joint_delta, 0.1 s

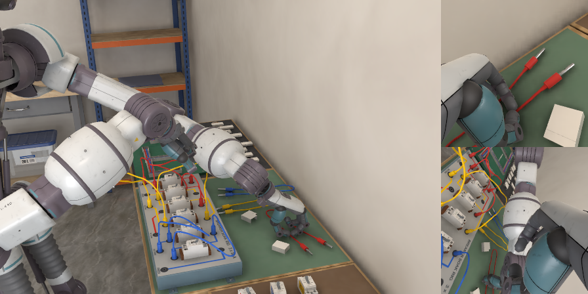R joints 59 42 -43 111 87 -69 -67, 639 -62 311, 51 22 -83, -34 94 4, 12, tips 24 35 133, 26 81 135, 9 54 93. L joints 66 19 -72 61 23 -69 77, 881 127 -1, 3 1 -100, -88 -47 -3, 0, tips 24 -46 133, 28 -66 135, 9 -55 93. Torso joints 568. Base. Camera 1005 -1167 843, -24 89 -38, 97 24 -4

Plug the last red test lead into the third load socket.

R553441468404489456501501t500500500i500500500m500500499 L500500500499500501500501t500496500i500504500m500499500 B500500500
